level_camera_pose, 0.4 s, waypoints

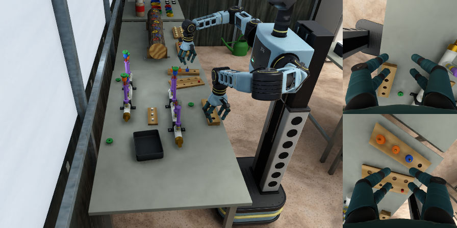R 116 792 1598, 0 100 -1, 82 0 57, 36, tips 19 -26 131, 19 27 131, -19 26 131, -19 -26 131. L 224 787 1017, 1 100 0, -94 0 -33, 46, tips 18 31 131, 19 -31 131, -19 -31 131, -19 31 131. Base. Camera 904, 1 61 79, 100 -2 0
R529698650500600499582500557036t500500500i500500500m500500500r500500500 L556697504501600500406500467046t500500500i500500500m500500500r500500500 B500500500

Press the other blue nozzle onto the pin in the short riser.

R534708656501600500582500557037
